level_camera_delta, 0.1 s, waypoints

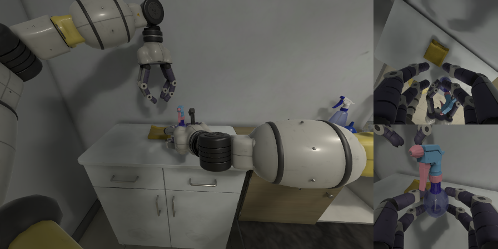R -24 343 587, -29 36 89, 95 0 31, 50, tips 29 -38 234, 29 38 233, -29 44 234, -29 -44 234. L -144 189 682, 0 100 -1, 86 1 51, 38, tips 30 32 234, 29 -32 235, -29 -32 234, -29 31 234. Camera 431, 0 45 89, 100 0 0

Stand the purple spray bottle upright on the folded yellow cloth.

R457500534500496501486t500510497i501485496m501483496r501518495 L495482489500542500499t500500500i500500500m500499500r500500500
